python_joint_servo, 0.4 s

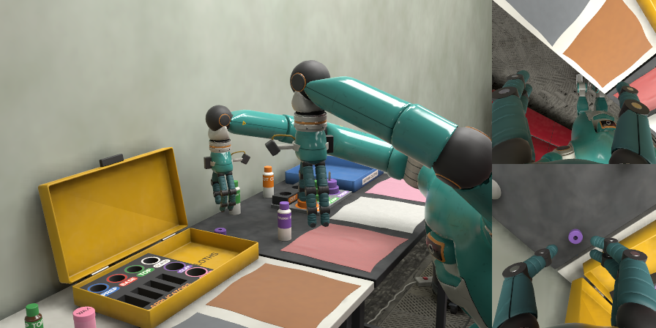R joints 126 65 -72 59 -84 104 97, 647 -309 97, 0 0 -100, -29 96 0, 49, tips 0 -34 146, 12 32 146, -12 32 146. L joints 159 71 -93 86 -58 107 -40, 502 208 247, 0 0 -100, 0 -100 0, 126, tips 0 75 145, 12 -74 147, -12 -74 147. Torso joints 305. Base. Camera 708 1255 597, -8 -97 -24, -100 9 -3
right.servo_j([2.191, 1.129, -1.263, 1.034, -1.471, 1.809, 1.691])
right.gripper.move(0.049)
right.move_thumb(0.000, -0.034, 0.146)
right.move_index(0.012, 0.032, 0.146)
right.move_middle(-0.012, 0.032, 0.146)
left.servo_j([2.771, 1.248, -1.619, 1.507, -1.009, 1.876, -0.692])
left.gripper.move(0.126)
left.move_thumb(0.000, 0.075, 0.145)
left.move_index(0.012, -0.074, 0.147)
left.move_middle(-0.012, -0.074, 0.147)
torso.move(0.305)
base.move(0.000, 0.000, 0.000)

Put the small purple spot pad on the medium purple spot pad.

right.servo_j([2.129, 1.111, -1.269, 1.046, -1.486, 1.736, 1.701])
right.move_thumb(0.000, -0.033, 0.145)
right.move_index(0.012, 0.033, 0.146)
